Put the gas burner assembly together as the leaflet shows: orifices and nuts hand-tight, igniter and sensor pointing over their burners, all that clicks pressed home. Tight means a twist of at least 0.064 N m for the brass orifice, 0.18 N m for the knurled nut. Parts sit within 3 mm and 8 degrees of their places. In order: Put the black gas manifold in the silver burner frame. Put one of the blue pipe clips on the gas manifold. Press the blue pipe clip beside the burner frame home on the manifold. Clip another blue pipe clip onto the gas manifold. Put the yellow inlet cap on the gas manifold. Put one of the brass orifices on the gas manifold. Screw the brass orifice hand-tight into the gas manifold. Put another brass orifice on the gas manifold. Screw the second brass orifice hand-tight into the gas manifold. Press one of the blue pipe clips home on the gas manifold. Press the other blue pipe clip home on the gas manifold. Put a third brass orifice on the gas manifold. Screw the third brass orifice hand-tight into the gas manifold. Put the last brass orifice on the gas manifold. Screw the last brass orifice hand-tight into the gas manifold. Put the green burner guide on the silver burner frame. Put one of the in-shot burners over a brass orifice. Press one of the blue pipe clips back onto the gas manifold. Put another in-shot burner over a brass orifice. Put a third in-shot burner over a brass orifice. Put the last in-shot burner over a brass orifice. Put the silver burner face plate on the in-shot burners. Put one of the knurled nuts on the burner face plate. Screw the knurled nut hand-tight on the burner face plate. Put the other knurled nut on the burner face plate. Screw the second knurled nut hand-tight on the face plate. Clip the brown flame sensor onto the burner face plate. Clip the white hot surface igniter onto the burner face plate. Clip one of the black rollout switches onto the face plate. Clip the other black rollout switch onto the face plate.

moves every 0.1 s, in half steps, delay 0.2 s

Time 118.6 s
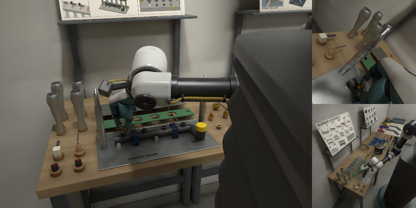C526 R475582381500600499441501581003t516533624i516559625m507545563r490543556l478542551e568534339

R500498500501428499500
R501498499501392499500
R500498497500382500500
R498496496500384500500
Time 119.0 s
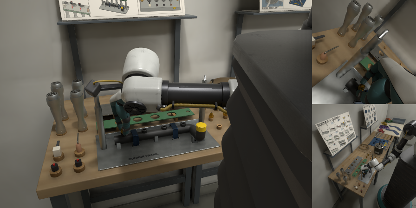C526 R475582381500600500442500582006t515531624i516560625m507545564r490542556l478542551e567534339

R498496496500392500500
R498496496499398501500
R498496496497400500500
R500496497497404500500
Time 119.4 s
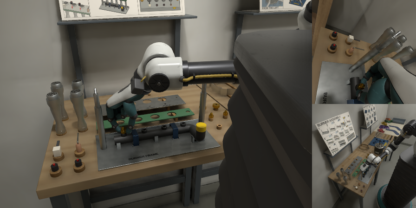C526 R475582381501600501402501520006t515531624i516561625m507545564r490542556l478542551e576526358

R499496499499404499500t500501500
R500496497499402499500
R500496497497404500500t499503501i499503501m499499511r500499510l501497509
R498496496497434500500t500502500i500499500m499499510r500499509l501497508
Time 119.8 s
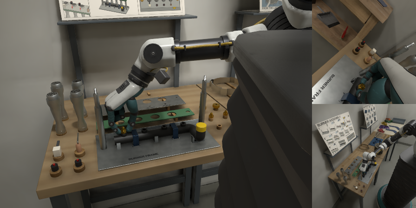C526 R475582380501600501410501457006t515532624i516561625m507545564r490542556l478542551e571517374

R497496497499474501500t500506498i501493498m500500505r500500505l500499505
R500498497500528500500t501510496i502489496m500500497r500500497l500501498
R501498499500568500500i501492497m500500497r500500497
R501496499500592500500t501511497i501492498m500500497r500500497
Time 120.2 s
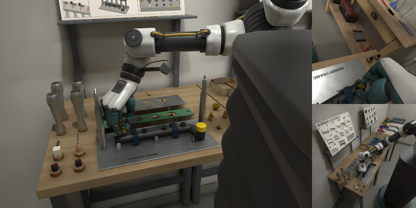C526 R475582380500600501437501423005t516532624i516560625m506544573r490541565l479539558e562517376

R500496497500594500500m500500497r500500497l501501498
R499496499501596501500m500500497l501501498
R499498499501598501500m500500497r500501497l500501498
R499498499501598501500
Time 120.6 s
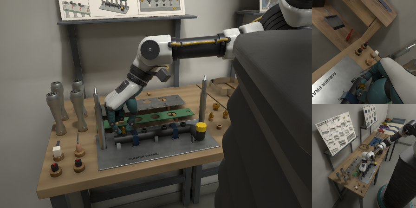C526 R475582381501600500410501457003t515533624i516560625m506544569r490541561l479540556e572517373

R499498499501602501500m500500497r500501498l500500498
R499498499503608500500
R499498499501616499500
R499498499501620499500i501491497m500501499r499501499l500501499
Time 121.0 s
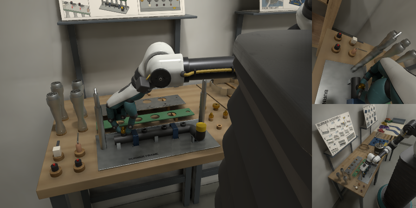C526 R475582381500600499404500528003t515534624i516560625m507544565r490541558l479541553e576526357

R499498499501608499500t501506498i501494498
R499498499504566498500t500501500i500499500m500500501r501500500l500500501
R499496499503512497500t500498500i500502500m500499501r501499501l500499501
R500498500501450499500
